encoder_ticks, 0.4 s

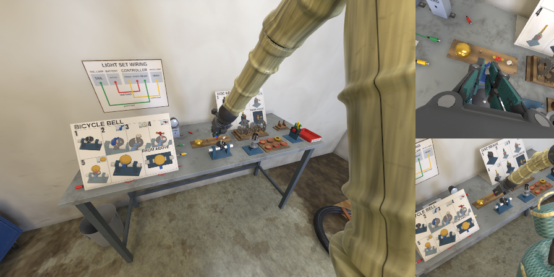R joints 153 4 4 115 48 2 125, 811 -194 134, 63 7 -77, 11 -99 0, 13. Torso joints 513. Camera 138 -17 542, 82 -16 -55, -19 -98 0
3787,2090,2095,3354,2597,2069,3474,13,513

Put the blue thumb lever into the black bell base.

3858,2159,2096,3470,2565,2123,3456,0,513
